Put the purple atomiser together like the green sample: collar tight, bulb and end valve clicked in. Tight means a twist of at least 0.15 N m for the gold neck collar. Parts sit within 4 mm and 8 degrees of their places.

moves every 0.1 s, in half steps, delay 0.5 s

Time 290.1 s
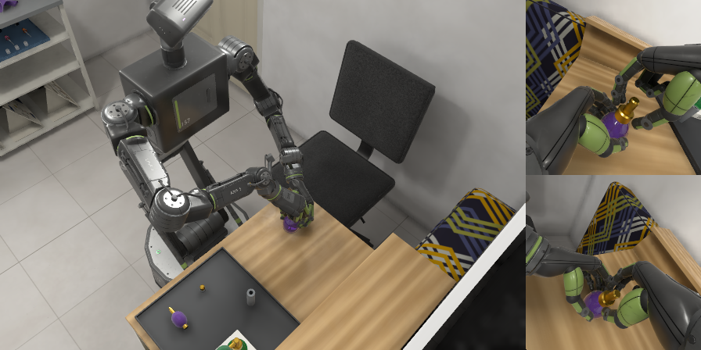C552 R533812453505600503599495484027t515526625i523568625m506568626r490540566l478540559e450742408 L535821451458547423412501548047t516486625i521425625m504422625r488424621l472427609e513805574

R498498502500562500500t504528489i498484495m499485494r500500497l501500498 Lt498466491m500512497
R498498502500580498500t504529489i497483495m500485494r500500497l500500498e546528538 Lt498467492r500504500
R498496502500584498500t504531487i497482494m500484493l500500498
R498496502500586498500t504530488m500485494r500500497l500500498
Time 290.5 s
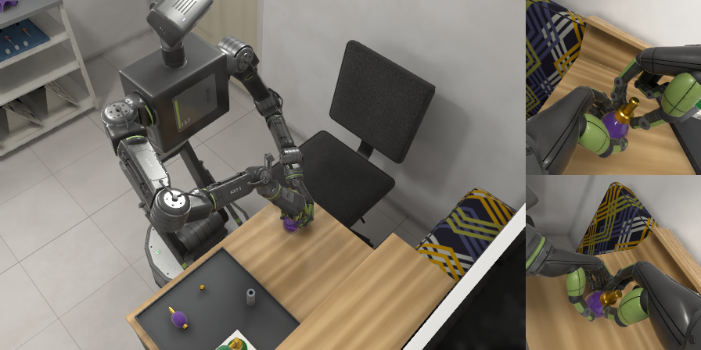C552 R533812453505600503599495483022t514529624i524566625m506565625r490540565l479540559e450743408 L535821451458547423412501548047t516486625i521425625m505422625r488423622l472427609e513805574

R498498502500586498500t504527489i498484495m500487494l500501498e553528559
R498496502500576498500t504525491i498486496m500488495r500501497l500501498
R498496502500566500500t504523492m500489496l500501498 Lt498468493i499514497r501505499
R498496500500560500500t504521493i497487496l500501498
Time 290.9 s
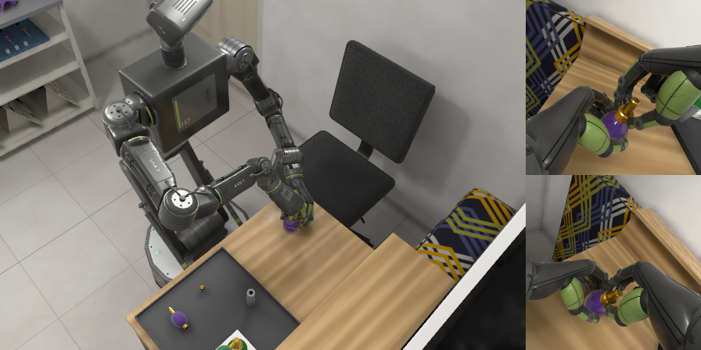C552 R533813454506600501581496442020t514530624i524566625m505564625r490540561l479540555e458749415 L535821451458547423412501548047t516486625i521425625m504422625r488423622l472427609e513804574

R496496500500558500500t504520493i497488496m500490496r500501499
R496496500500558500500t505518494i498489497e528512546
R498496502500558498500m500491497r499501499 Lt497469493m500511498r500504499
R498496502500558498500t507518495m500491496r499501499e530488544
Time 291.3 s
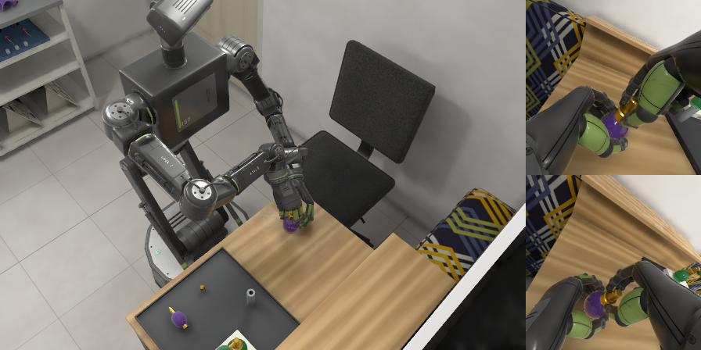C552 R533813454506600498535496406020t514530624i525566625m506564625r490540558l478541553e468755427 L535821451458547423412501548047t516486625i521425625m504422625r488423622l472427609e513804574

R500496500500556500500e532470541
R500496500500538500500e523474528
Rt510518494r500501499
hold
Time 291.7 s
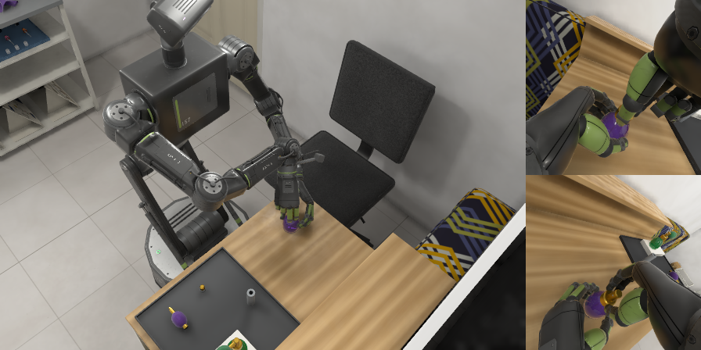C552 R533813454504600496491497400020t512530624i525566625m506564625r490541557l478542551e473758436 L535821451457547423413501549047t516486625i521426625m504422625r488424622l472427609e513804574

hold
R500496498500496500500t506510498i498493498m500496499
R500496498500488500500t500502500i500499500m500499500
R500496498500460500500t499498500i500501500m500503500
